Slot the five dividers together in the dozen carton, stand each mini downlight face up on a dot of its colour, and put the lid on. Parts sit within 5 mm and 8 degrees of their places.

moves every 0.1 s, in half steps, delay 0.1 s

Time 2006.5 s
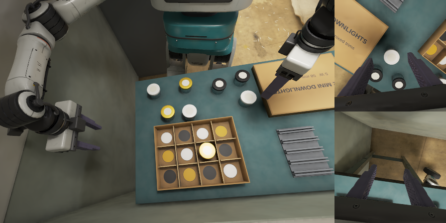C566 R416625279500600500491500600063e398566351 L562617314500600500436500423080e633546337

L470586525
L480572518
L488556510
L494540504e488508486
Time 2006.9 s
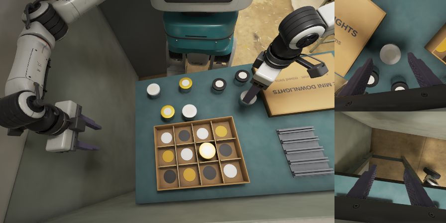C566 R416625279500600500491500600063e398566352 L556635319500600500436500423080e628549329

L498520500
L500504500498498500500
hold
L500498500500500500500
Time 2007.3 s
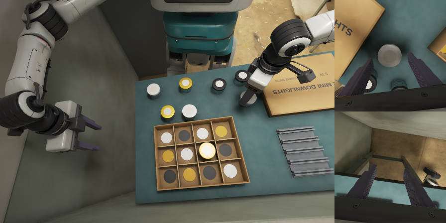C566 R416625279500600500491500600063e398566352 L555641320500600500436500423080e626550327

hold
hold
L504486496
L510468490
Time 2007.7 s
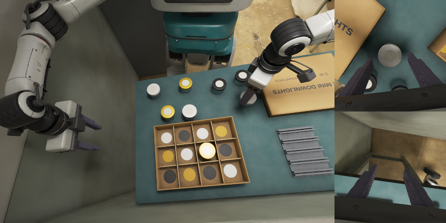C566 R416625279500600500491500600063e398566352 L555641320500600500436500423080e626550327

L518446486
L524430482
L530414475
L532406473e521484536
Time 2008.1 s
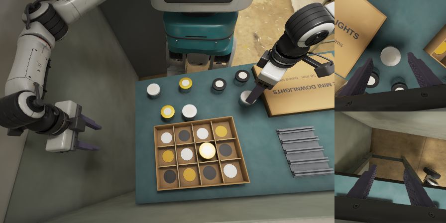C566 R416625279500600500491500600063e398566351 L558630317500600499436499423080e631549333

L530412475e512482528
L526426480e506486518
L518446486
L512464490
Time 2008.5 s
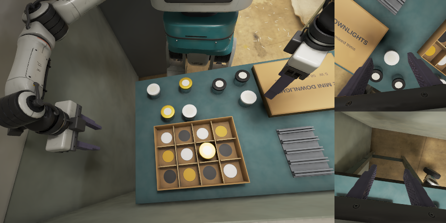C566 R416625279500600500491500600063e398566352 L565611312500600500436499423080e635546340

L506482494
hold
L500500500
hold
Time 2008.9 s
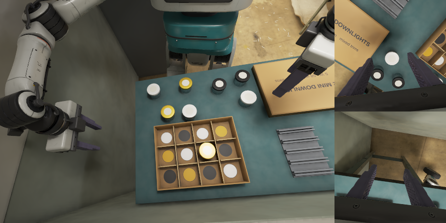C566 R416625279500600500491500600063e398566352 L566606310500600500436500423080e635546341

L500502500
L494516504
L486532512
L478552518
L470570525
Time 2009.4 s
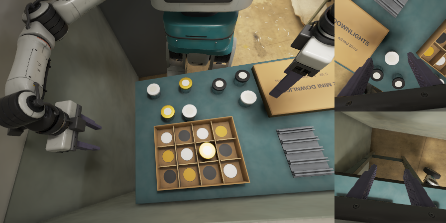C566 R416625279500600500491500600063e398566352 L565609311500600500436500423080e634546340

L466586529e480500472
L466592529e471502464
L472584524
L478574518
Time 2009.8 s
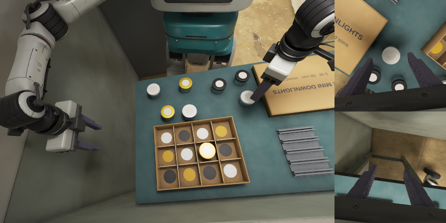C566 R416625279500600500491500600063e398566352 L558627317501600500436500423080e630547333

L488556510
L494538504
L498520500
hold
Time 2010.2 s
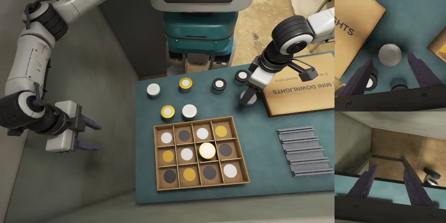C566 R416625279500600500491500600063e398566351 L555640320500600500436500423080e626550327

L500500500
hold
L502496500
L506484496
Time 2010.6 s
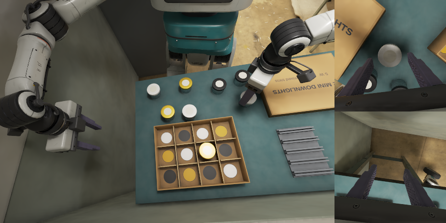C566 R416625279500600500491500600063e398566352 L555641320500600500436500423080e626550327

L510470492
L516448486
L524430480
L530414475
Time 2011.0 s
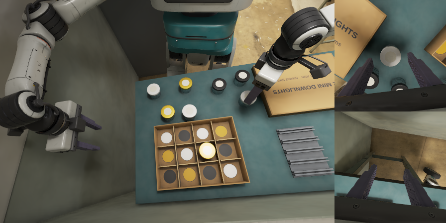C566 R416625279500600500491500600063e398566352 L558632317500600500436500423080e629550331

L532406473
L530412475
L526424480
L518444486
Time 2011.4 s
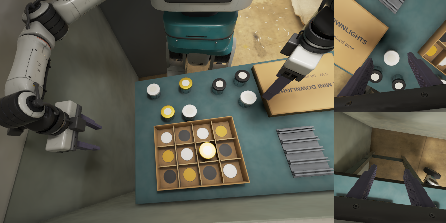C566 R416625279500600500491500600063e398566352 L564613312499600500436499423080e635548339

L512464490
L506484494
hold
L500500500
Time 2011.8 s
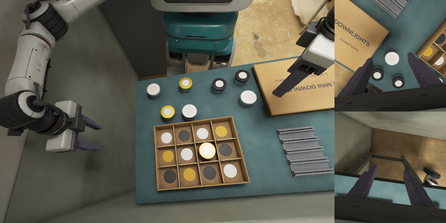C566 R416625279500600500491500600063e398566352 L566606310500600500436500423080e635547340

hold
L500502500
L494514504
L486532510e496494496
L478552518
L470570525
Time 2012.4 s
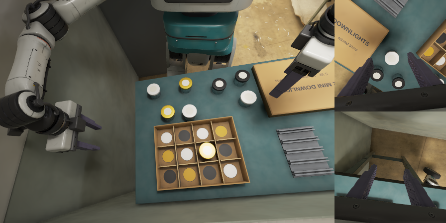C566 R416625279500600500491500600063e398566352 L565609311500600500436500423080e634547339

L466586529
L464592529
L470584525
L478574518e475510468
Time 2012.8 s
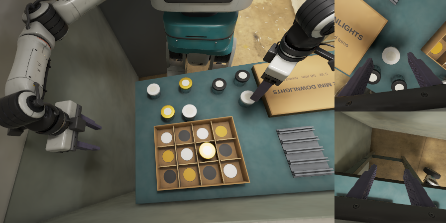C566 R416625279500600500491500600063e398566351 L558627317501600500436500423080e630548333

L488556510
L494538504
L498520502
hold
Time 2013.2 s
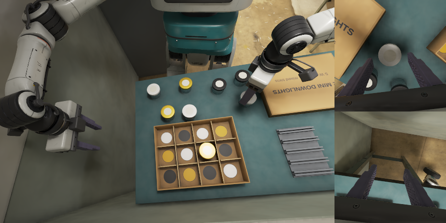C566 R416625279500600500491500600063e398566351 L555640320500600500436500423080e626551327

hold
hold
hold
L506484496
L512466490
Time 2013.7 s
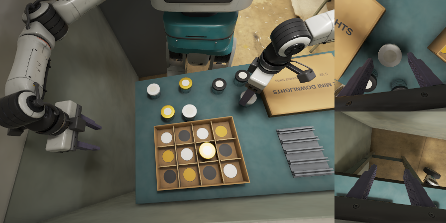C566 R416625279500600500491500600063e398566352 L555641320500600500436500423080e626551327

L518446486502500500500
L522430480
L528416476
L532406473e521482536
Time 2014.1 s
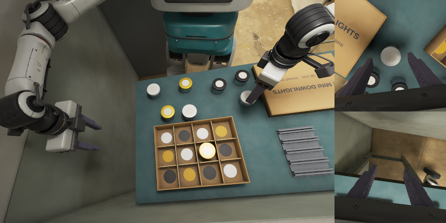C566 R416625279500600500491500600063e398566352 L558630317500600500436500423080e631550333

L530412475
L526424480
L520446486500500498500
L512464490
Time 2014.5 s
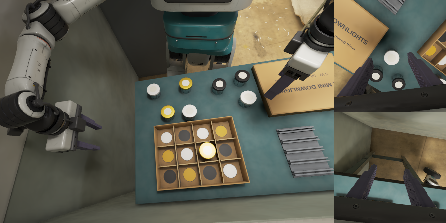C566 R416625279500600500491500600063e398566352 L565611312500600500436500423080e635547339

L506482494
hold
hold
hold
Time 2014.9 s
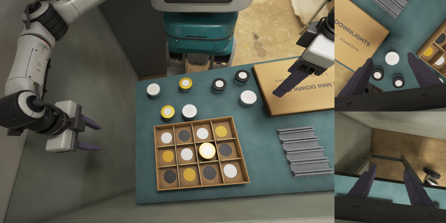C566 R416625279500600500491500600063e398566352 L566606310500600500436500423080e635546340

L494516506
L486534512
L478554518
L470570525e488502480
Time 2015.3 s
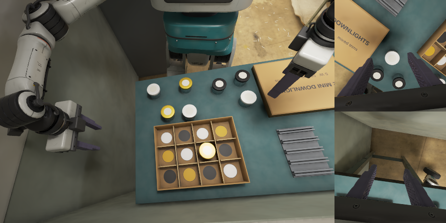C566 R416625279500600500491500600063e398566351 L564611312500600500436500423080e634547339

L466584527e482502472
L464590529e475506464
L470586525e475512464
L478574518e479514468
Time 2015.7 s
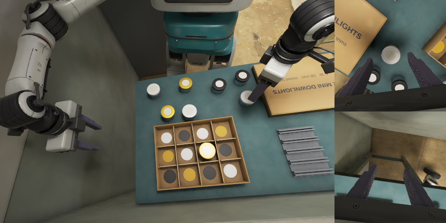C566 R416625279500600500491500600063e398566351 L557629318501600500436501423080e630548333

L488556510
L494538504
L498520502
L500506500
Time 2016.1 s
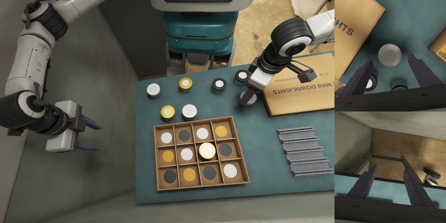C566 R416625279500600500491500600063e398566351 L555641320501600500436501423080e626550327

hold
hold
hold
L504484496
L510466492
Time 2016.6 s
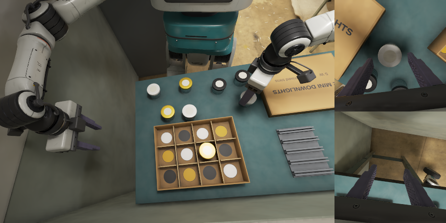C566 R416625279500600500491500600063e398566352 L555640320500600500436500423080e626551327

L518448486
L524430480
L530414475
L532406473e525484538
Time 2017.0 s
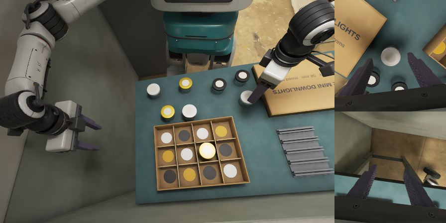C566 R416625279500600500491500600063e398566352 L559627316500600500436500423080e631549333

L530412475e515480530
L526424480
L520444484
L512464490
